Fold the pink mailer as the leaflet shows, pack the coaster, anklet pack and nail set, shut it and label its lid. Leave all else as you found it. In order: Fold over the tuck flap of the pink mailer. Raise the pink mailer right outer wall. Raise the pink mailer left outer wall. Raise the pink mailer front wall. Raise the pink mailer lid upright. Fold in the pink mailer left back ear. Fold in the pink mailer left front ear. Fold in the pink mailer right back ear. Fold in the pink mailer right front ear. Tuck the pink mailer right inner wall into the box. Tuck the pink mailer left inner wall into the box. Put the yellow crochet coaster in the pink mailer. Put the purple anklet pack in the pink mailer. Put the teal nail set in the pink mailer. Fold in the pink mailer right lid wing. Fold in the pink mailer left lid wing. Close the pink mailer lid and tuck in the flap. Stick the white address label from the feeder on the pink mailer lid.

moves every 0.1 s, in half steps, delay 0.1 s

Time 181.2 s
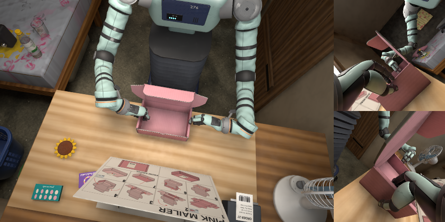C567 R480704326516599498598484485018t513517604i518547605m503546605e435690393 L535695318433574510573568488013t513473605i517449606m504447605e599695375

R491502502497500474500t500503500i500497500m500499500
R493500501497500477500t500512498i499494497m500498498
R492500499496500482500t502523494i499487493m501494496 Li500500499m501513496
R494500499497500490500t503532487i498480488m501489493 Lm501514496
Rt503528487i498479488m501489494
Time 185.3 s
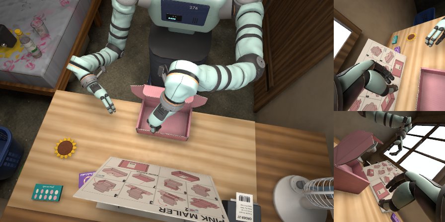C567 R451683327538577449546436438031t513517604i518561605m503560605e442705419 L499648301514598513567481572012t513473605i517448605m503448605e570630342

hold
hold
L500498503
hold
R502496503
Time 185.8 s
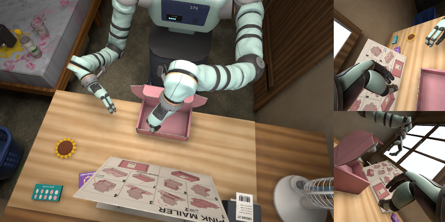C567 R451683327538577449546436438031t513517604i518561605m503560605e442706419 L498648301513598512567482572012t513473605i517448605m503448605e569630342

hold
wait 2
Lt504499500i501496501m500499500
Lt523490497i502481502m500490503
Lt538474487i503456495m500463504
Lt539460474i504444484m500439492
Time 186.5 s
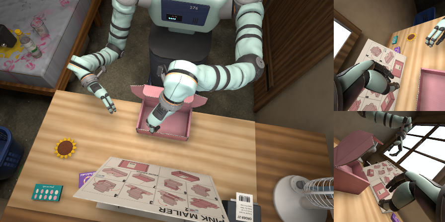C567 R451683327538577449546436438031t513517604i518561605m503560605e442706419 L498648301513598512567482572016t525469604i519438607m503443607e569630342

Lt520453464i503453478m501441483
Lt498460467m501456476
Lt493478481i501489490
Lt494492494i500497497m500492493
Lt497502504i501505505m500518512
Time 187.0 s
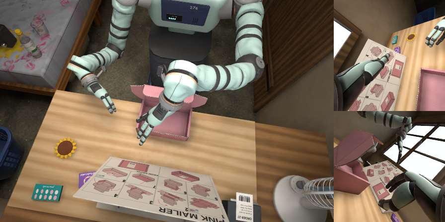C567 R451683327538577449546436438031t513517604i518561605m503560605e442706419 L498648301513598512567482572026t552416564i522383585m504372587e569630342

Lt493509511i501514511m500567516
Lt485514513i502518513m501591484
Lt480515510i501519512m501572454
Lt483510506m501533451
Lt491505501
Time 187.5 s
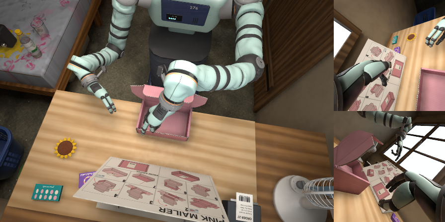C567 R451683327538577449546436438031t513517604i518561605m503560605e442706419 L498649301513598512567482572000t534430579i524403600m505466570e569630342

Li500503501
Lt499502500m500500497
Le502488499
Le514462499
Le521440501
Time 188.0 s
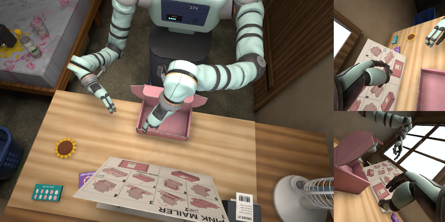C567 R451683327538577449546436438031t513517604i518561605m503560605e442706419 L498649301513598512567482572000t528434579i524408602m505466554e570629342

L502496503e517434505
L501496502501500502500e510434510
Le507434515
Le502436519
Le496440521
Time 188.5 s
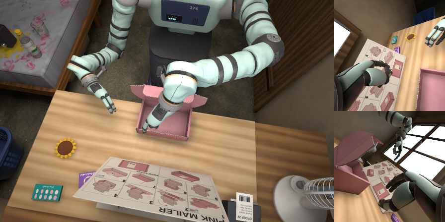C567 R451683327538577449546436438031t513517604i518561605m503560605e442706419 L498649301513598513567481572000t528434580i524408602m505466554e575611344

Re499498498 Le487444523
L502496503e480448523
Le477452526
R501496502 L504496502e482464522
Le489486509
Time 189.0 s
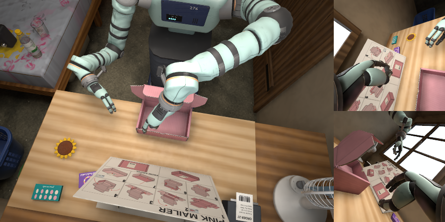C567 R451683327538577449546436438031t513517604i518561605m503560605e441706419 L498649301513598513567482572000t528434580i524408602m505466554e571592352

hold
hold
hold
hold
B502494500
B504485500
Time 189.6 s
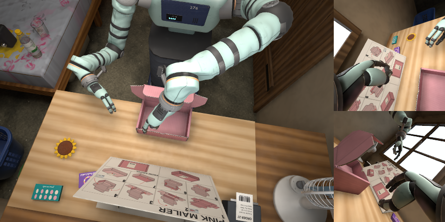C567 R451683327538577449546436438031t513517604i518561605m503560605e441705419 L498648301513598513567482572000t528434580i524408602m505466554e569592352

B507474500
B509464499
B512455499
B514448499
B515443499
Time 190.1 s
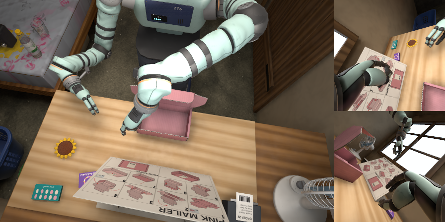C567 R432683325538577448546436438031t513517604i518561605m503560605e425705417 L479648299513598513567482572000t528434580i524408602m505466554e554592350

B516439498
B517437498
B517437499
B516440499
B515444498
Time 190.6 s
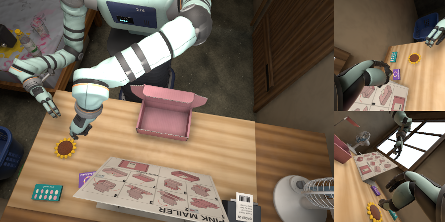C567 R396683321538577448545436438031t513517604i518561605m503560605e391705414 L443649295513598513568481571000t528434580i524408602m505466554e519592346

B513450498
B511458499
B509467500
B506477500
B503487500
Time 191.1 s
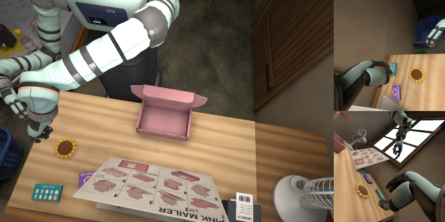C567 R371683319538577448545436438031t513517604i518561605m503560605e364705411 L418648293513598513568481571000t528434580i524408602m505466554e493592343

hold
hold
hold
hold
hold
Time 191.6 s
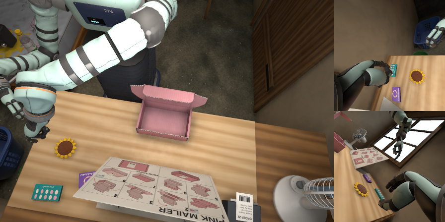C567 R370683319537577448545436438031t513517604i518561605m503560605e361705411 L417648293513598513568482571000t528434580i524408602m505466554e489592343

hold
hold
hold
R526506487500498500500t500497500i500503500m500503500 L505520503
R550518470500496500500t500496500i500505500m500505500 L504548502
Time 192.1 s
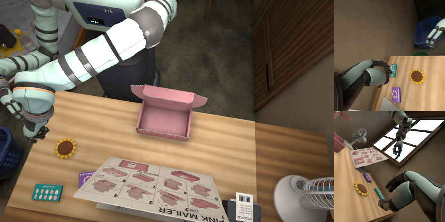C567 R370683319538577448545436438031t513517604i518561605m503561605e361705411 L417649293513598513568482571000t528434580i524408602m505466554e489592343

R573530457500494500500e527502479 L507576499
R585534450498492501500e511498481 L510594500
R573528460498492501500e509496480 L510602503500500503500
R553520473e509496483 L508606504
R528508488e504498489 L508602504498498501500
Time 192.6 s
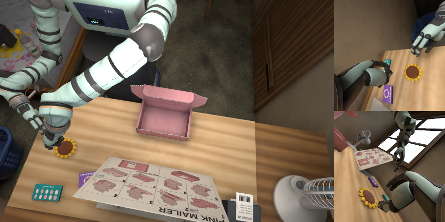C567 R389692307541577451549436441039t513514604i518565605m503565605e366706406 L418674292513598513568482571000t528434580i524407602m505466554e490600339

R509500498 L507594502
L507572502
R501496502 L506548501
L504524502
hold
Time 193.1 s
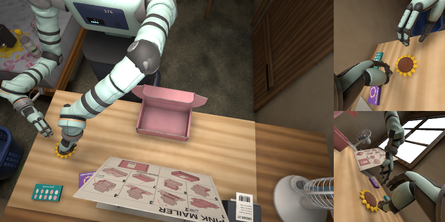C567 R391693306541577450549436441039t513514604i518566605m503565605e367706405 L420695292512598513567482572000t528434580i524407602m505466554e487612335

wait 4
L501496502
hold
hold
R509522493e490496500 L502518503e492514499
R518548483e496498501 L502540503e488526497
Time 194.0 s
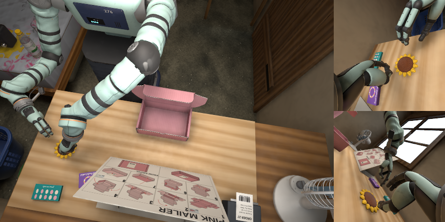C567 R391693306541577450549436441039t513514604i518566605m503565605e367706405 L420695292512598513567483572000t528434580i524407602m505466554e487612335

R518550481 L501544502e489534496
R516538482e508500491 L503540500e491534495
R513520490e499498493 L503528500e495526497
L502516503e496518498
L501506504
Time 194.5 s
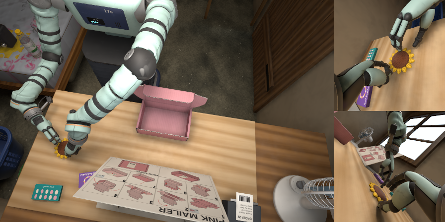C567 R395704301541577451549436441039t513514604i518566605m503565605e367706405 L420706292512598513567482572000t528434580i524407602m505466554e485618335

hold
hold
Li501501501
Li501502501
R503496500
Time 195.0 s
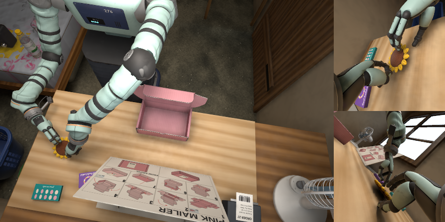C567 R395704301541577450549436441039t513514604i518566605m503565605e367706405 L420707292512599512567483572000t528434580i523407602m505466554e484619335

R509496493 Li502501500
R516496485 Li502502500
R519496479
R519496479e498490476 Li501502501
R518496481e491490479
